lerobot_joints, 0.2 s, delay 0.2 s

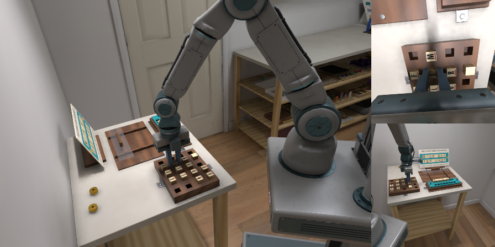R joints -1 27 4 121 -4 32 -118, 481 37 44, 0 0 -100, -80 -60 0, 18. Torso joints 519. Base. Camera 243 714 615, 23 -83 -51, -97 -22 -8
{"j1.pos": -1.2, "j2.pos": 26.6, "j3.pos": 4.5, "j4.pos": 121.0, "j5.pos": -3.7, "j6.pos": 32.5, "j7.pos": -118.3, "grip.pos": 16, "t1.pos": 519.2, "forward.pos": 0.0, "left.pos": 0.0, "turn_left.pos": 0.0}

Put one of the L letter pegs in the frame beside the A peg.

{"j1.pos": 0.2, "j2.pos": 21.5, "j3.pos": 5.5, "j4.pos": 119.1, "j5.pos": -3.0, "j6.pos": 39.6, "j7.pos": -119.4, "grip.pos": 0, "t1.pos": 519.2, "forward.pos": 0.0, "left.pos": 0.0, "turn_left.pos": 0.0}
